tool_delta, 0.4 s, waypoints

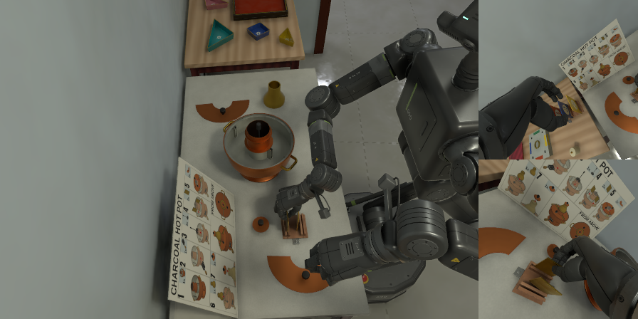R 92 1109 533, 0 100 -1, -100 0 -5, 0, tips 15 41 124, 24 55 125, 6 55 125, -10 40 62, -21 39 56. L 141 731 240, 0 100 1, 100 0 3, 36, tips 15 -21 124, 24 -72 126, 6 -73 125, -10 -40 65, -21 -39 59. Base. Camera 1932, -5 82 57, 100 6 0

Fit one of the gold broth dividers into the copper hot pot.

R468533456500500495500t501513495i499494498m500494497r500501496l500500498 L500500500500500500499t500500500i500500500m500500500r500500499l500500500 B500500500
